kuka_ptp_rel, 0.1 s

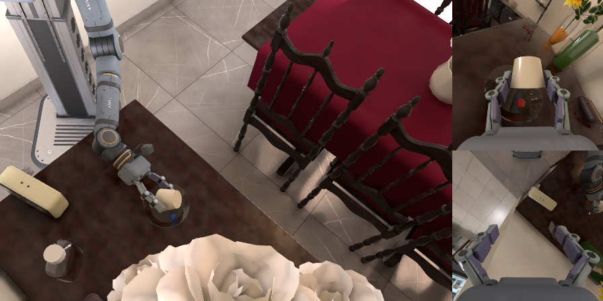R joints 107 -22 11 7 -116 25, 607 21 408, 0 0 -100, 0 100 0, 106. L joints 14 12 78 -59 -47 -70, 644 462 64, 66 72 -23, 70 -46 55, 61. Torso joints 823. Camera 965 471 1051, -43 15 -89, 6 99 14

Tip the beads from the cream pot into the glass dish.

L: PTP_REL {A1 0.16, A2 -0.04, A3 -0.18, A4 -0.06, A5 0.03, A6 0.00}
L: GRIP(51.4)
